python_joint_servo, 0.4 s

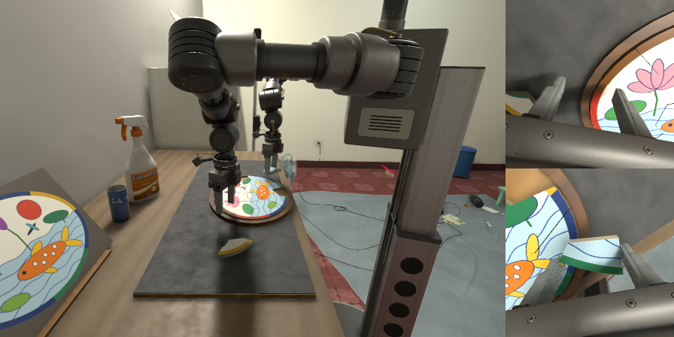R joints 94 15 -122 119 -61 -11 15, 402 -137 73, 0 -1 -100, -9 -100 1, 77. L joints 94 31 -122 114 -61 -9 -15, 448 234 74, 1 0 -100, -8 -100 0, 63. Torso joints 871. Camera 153 883 449, 29 -89 -34, -95 -32 2
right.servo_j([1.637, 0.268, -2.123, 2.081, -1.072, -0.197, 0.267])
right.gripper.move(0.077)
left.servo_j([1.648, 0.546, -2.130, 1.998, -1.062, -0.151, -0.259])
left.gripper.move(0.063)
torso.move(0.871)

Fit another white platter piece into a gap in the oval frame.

right.servo_j([1.615, -0.056, -2.092, 2.100, -1.089, -0.216, -0.124])
right.gripper.move(0.069)
left.servo_j([1.640, 0.826, -2.164, 2.159, -1.080, -0.253, 0.340])
